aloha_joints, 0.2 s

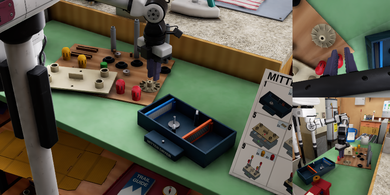R joints -36 104 97 113 79 78 -54, 668 -156 87, 0 0 -100, -36 -93 0, 16. Torso joints 611. Base. Camera -363 -627 768, 75 36 -56, 45 -90 2
[-0.632, 1.818, 1.685, 1.974, 1.382, 1.368, -0.937, 0.14, 0.611, 0.000, 0.000, 0.000]

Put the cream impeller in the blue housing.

[-0.654, 1.797, 1.714, 1.884, 1.401, 1.372, -0.814, 0.14, 0.611, 0.000, 0.000, 0.000]
